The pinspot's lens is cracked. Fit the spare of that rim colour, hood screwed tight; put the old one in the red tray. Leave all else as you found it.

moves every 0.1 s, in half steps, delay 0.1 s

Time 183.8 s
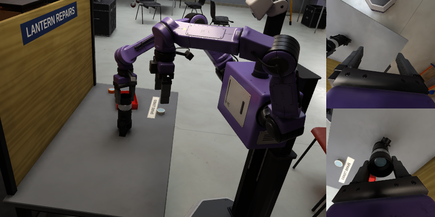C529 R467653539500600499421499439062e540566568 L506608471500600500519500402094e583554438

R501500498502526499500
R501500498502524499500
hold
hold
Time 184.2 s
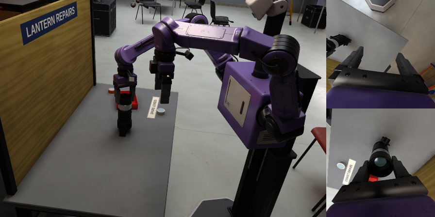C529 R467653539500600499416499446062e540565566 L506608471500600500519500402094e583554438

hold
hold
R501500498502518499512
hold
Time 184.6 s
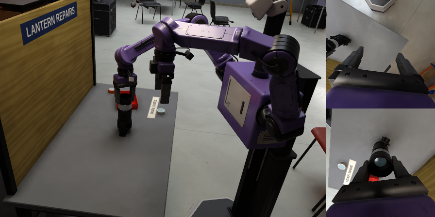C529 R467653539500600499415499447062e540565566 L506608471500600500519500402094e583554438

hold
hold
R501494502500500500520
R501484502500492500500
